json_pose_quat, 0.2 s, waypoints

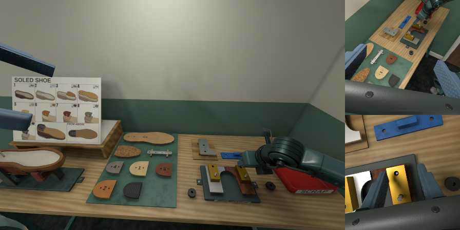R 507 -200 91, 48 7 -87, 16 -99 1, 48. L 244 238 466, 56 -61 -56, -82 -53 -23, 110. Base. Camera 117 18 532, 83 17 -54, 21 -98 0
{"right": {"position": [0.507, -0.200, 0.091], "rotation": [0.014, -0.965, -0.078, -0.252], "gripper": 0.048}, "left": {"position": [0.244, 0.238, 0.466], "rotation": [0.128, 0.749, -0.467, 0.453], "gripper": 0.110}, "base": [0.000, 0.000, 0.000]}

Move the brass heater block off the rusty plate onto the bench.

{"right": {"position": [0.468, -0.196, 0.089], "rotation": [0.014, -0.966, -0.078, -0.248]}}
